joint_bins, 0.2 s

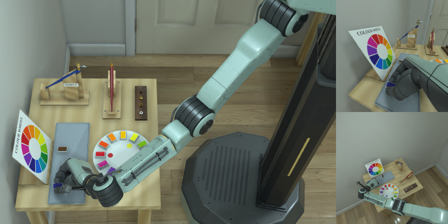R joints -53 52 36 -51 -86 143, 674 477 23, 60 19 -78, 30 -95 0, 5, tips 20 39 149, 21 73 150, 8 53 87, -13 48 77. Torso joints 550. Camera 279 1141 1460, 6 -58 -81, -98 -18 6

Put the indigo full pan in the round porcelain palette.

128 126 138 128 123 122 0 128 128 128 128 128 128 128 128 126 128 128 128 128
